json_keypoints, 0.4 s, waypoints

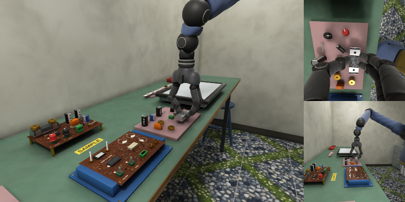R 645 -101 51, 1 -1 -100, -99 -17 -1, 23, tips 0 -23 176, 15 23 178, -15 23 178. Camera 279 472 311, 65 -69 -31, -73 -69 -1
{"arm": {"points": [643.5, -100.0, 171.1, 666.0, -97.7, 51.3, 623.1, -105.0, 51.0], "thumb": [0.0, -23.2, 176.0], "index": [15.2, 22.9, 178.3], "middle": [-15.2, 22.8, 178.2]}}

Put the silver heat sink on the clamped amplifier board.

{"arm": {"points": [648.1, 40.7, 207.2, 662.2, 40.7, 87.2, 633.8, 35.5, 87.3], "thumb": [0.0, 4.6, 163.2], "index": [15.2, 0.5, 169.5], "middle": [-15.2, 0.4, 169.4]}}
